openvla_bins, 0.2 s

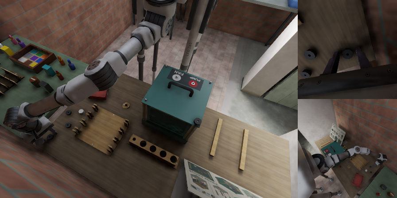R -500 190 732, -3 54 84, -59 67 -45, 45. Base. Camera 748, 3 -54 -84

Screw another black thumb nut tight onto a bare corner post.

128 128 128 127 127 128 44 128 128 128
